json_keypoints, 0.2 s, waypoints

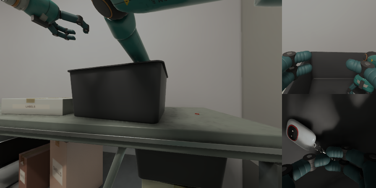R 543 -322 26, 10 27 -96, -96 26 -2, 0, tips 0 -7 130, 12 4 131, -12 0 129. L 608 -122 340, 47 -88 1, -88 -47 -1, 53, tips 0 36 134, 12 -35 134, -12 -35 135. Camera 170 -59 101, 76 -65 1, -65 -76 0
{"right": {"points": [531.6, -354.0, 141.0, 552.6, -324.5, 26.2, 533.4, -319.3, 25.7], "thumb": [0.0, -7.2, 130.1], "index": [11.5, 3.9, 131.2], "middle": [-11.5, 0.3, 129.2]}, "left": {"points": [550.7, -16.0, 338.6, 575.3, -139.1, 339.5, 639.9, -104.3, 340.2], "thumb": [0.0, 35.6, 133.6], "index": [11.5, -34.9, 134.3], "middle": [-11.5, -34.9, 134.7]}}

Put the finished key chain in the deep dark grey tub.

{"right": {"points": [534.4, -353.9, 130.0, 555.6, -324.3, 15.2, 536.0, -319.0, 14.7], "thumb": [0.0, -2.4, 127.2], "index": [11.5, -2.0, 128.1], "middle": [-11.5, -1.3, 128.4]}, "left": {"points": [551.2, -16.1, 338.3, 575.6, -139.2, 339.1, 640.5, -104.3, 339.9], "thumb": [0.0, 36.2, 133.0], "index": [11.5, -34.5, 134.4], "middle": [-11.5, -35.4, 135.0]}}
